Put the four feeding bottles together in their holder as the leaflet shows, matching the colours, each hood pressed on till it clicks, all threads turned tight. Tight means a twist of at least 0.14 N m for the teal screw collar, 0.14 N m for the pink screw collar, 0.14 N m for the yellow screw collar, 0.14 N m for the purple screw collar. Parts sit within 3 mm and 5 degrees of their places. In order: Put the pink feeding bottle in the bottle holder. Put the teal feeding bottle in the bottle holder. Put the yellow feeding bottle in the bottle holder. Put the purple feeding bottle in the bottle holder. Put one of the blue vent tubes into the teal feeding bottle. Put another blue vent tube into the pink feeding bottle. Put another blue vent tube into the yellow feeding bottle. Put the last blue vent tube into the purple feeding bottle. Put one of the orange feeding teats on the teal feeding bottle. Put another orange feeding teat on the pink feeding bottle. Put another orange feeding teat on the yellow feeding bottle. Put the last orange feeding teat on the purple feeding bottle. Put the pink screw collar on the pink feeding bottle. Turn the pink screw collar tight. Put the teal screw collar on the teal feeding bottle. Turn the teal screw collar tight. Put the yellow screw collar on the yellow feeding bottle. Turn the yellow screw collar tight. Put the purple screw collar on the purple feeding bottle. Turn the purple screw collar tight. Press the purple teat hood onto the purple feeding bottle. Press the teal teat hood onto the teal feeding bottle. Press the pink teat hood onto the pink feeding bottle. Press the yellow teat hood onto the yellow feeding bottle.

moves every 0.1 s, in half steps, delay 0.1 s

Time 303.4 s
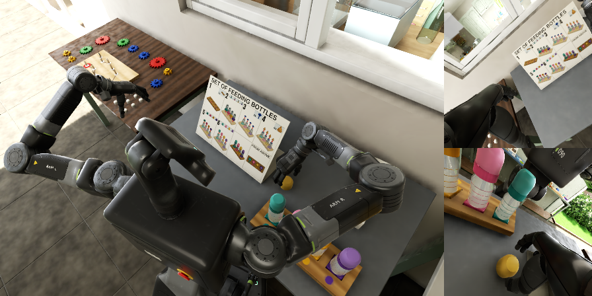C554 R541728375500600500411500454059t515510624i524583625m506585625r490540566l479539559e582652323 L396669430500600500427500432096t515512623i521394624m504394625r487393622l472396602e330653362

R501546499t500504500i500495500m500495500e495514511
R500534500t500504500i500495500
R500520500t500504500i500495500m500496500
Rt500504500i500496500m500496500
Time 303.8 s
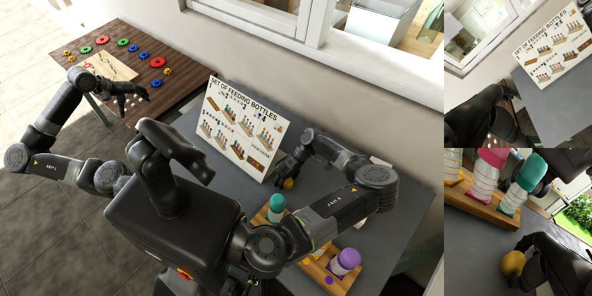C554 R541736375500600500412500453049t515514624i524577625m506580625r490540566l479539559e581655324 L396669430500600500427500432096t515512623i521394624m504394625r487393622l472396602e330653362

Rt500499500i500501500m500496500
Rm500496500
Rm500496501
Rt500507500i500497500m500499500
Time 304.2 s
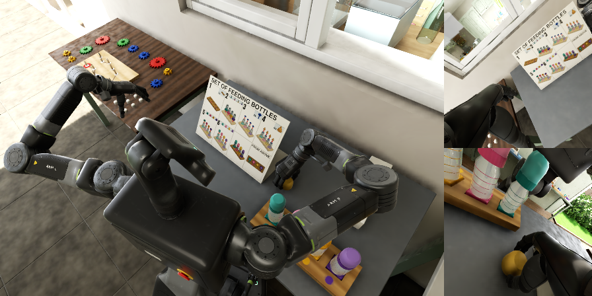C554 R541736375500600500412500453048t515513624i524577625m506575625r490540566l479539559e581656324 L396669430500600500427500432096t515512623i521394624m504394625r487393622l472396602e330653362

Rt501521497i499490499m500493498r500500498l500501498
Rt502533492i499484497m500488495r500500497
Rt502534491i498484497m499484495l501500497
Rt503534490i498482496m499482494r500500497l501501498
